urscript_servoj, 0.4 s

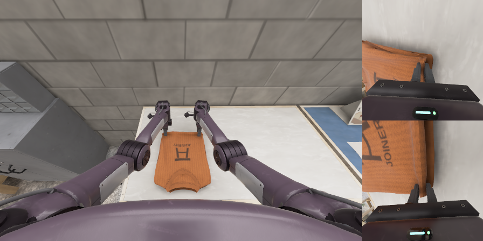R joints 44 -11 -8 32 27 -95 -104, 564 -120 65, -31 0 -95, 95 1 -31, 18. L joints 44 -12 -8 32 23 -94 81, 563 105 65, -31 0 -95, 95 0 -31, 9. Torso joints 866. Base. Head 0 52. Camera 131 0 770, 61 0 -79, 0 -100 0
servoj([0.7618, -0.1843, -0.1401, 0.5621, 0.4634, -1.6493, -1.8099]) # right
rq_move(213) # right
servoj([0.7651, -0.2018, -0.1421, 0.5515, 0.3982, -1.6476, 1.4208]) # left
rq_move(235) # left
set_torso([0.866])
set_base([0.000, 0.000, 0.0000])
set_head([0.0005, 0.9093])

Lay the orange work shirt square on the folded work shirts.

servoj([0.8070, -0.1868, -0.1242, 0.5131, 0.4398, -1.6453, -1.7936]) # right
rq_move(159) # right
servoj([0.8081, -0.2054, -0.1281, 0.5045, 0.3828, -1.6384, 1.4312]) # left
rq_move(157) # left
set_head([-0.0023, 0.9098])
